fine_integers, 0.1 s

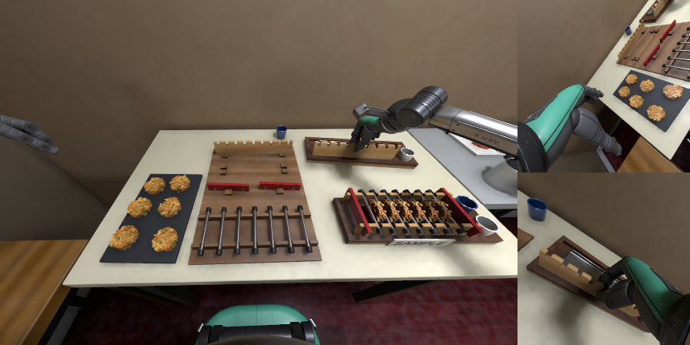R 572 -334 66, 3 1 -100, 99 -13 3, 4, tips 15 37 124, 23 55 126, 7 56 125, -10 42 56, -22 42 51. L 346 394 220, 0 -1 -100, -90 43 0, 96, tips 15 12 123, 21 -106 124, 4 -106 125, -13 -107 122, -28 -104 102. Base. Camera 143 -3 423, 67 -2 -74, -3 -100 0
57235,-33395,6559,23523,20629,446,374,1490,3677,12413,2333,5521,12596,662,5581,12491,-1004,4209,5623,-2199,4229,5093,34621,39448,22030,16702,-26575,70,9600,1511,1200,12309,2107,-10568,12423,400,-10621,12530,-1251,-10690,12154,-2811,-10439,10221,0,0,0

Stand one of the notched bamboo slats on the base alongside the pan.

57233,-33394,6280,23533,20630,434,0,1588,4631,12072,2281,4978,12383,627,5241,12322,-1053,4160,5687,-2149,4188,5117,34625,39437,22031,16703,-26575,68,9600,1511,1199,12309,2107,-10566,12423,400,-10620,12530,-1251,-10690,12154,-2811,-10439,10221,-1,0,0
